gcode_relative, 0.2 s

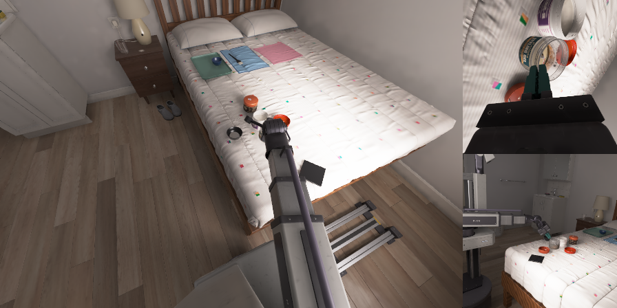R 330 602 100, 37 51 -77, 55 55 63, 2. Base. Camera -17 234 639, 22 50 -84, 92 -40 0

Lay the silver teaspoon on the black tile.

G91 G1 X-3.3 Y6.8 Z2.5 A7.0 B10.5 C-14.8 S0.0
